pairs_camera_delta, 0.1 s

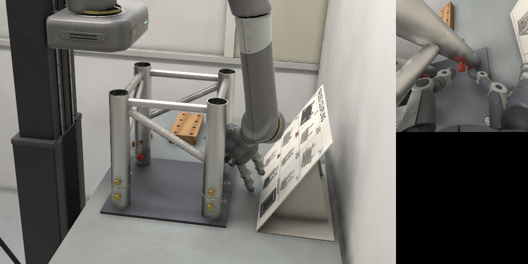R 65 62 1538, -33 29 90, 78 63 8, 24, tips 0 -25 176, 30 125 157, 0 23 179, -30 124 157. Base. Camera 775, 4 -91 -41

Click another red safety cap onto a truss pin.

position x=+0 y=+4 z=-15 rotation rx=+0.6 ry=-2.1 rz=-1.3 thumb thumb_x=+0 thumb_y=+1 thumb_z=+0 index index_x=+0 index_y=+0 index_z=+0 middle middle_x=+0 middle_y=-1 middle_z=+0 ring ring_x=+0 ring_y=+0 ring_z=+0 | base forward=+0 left=+0 turn_left=+0.0
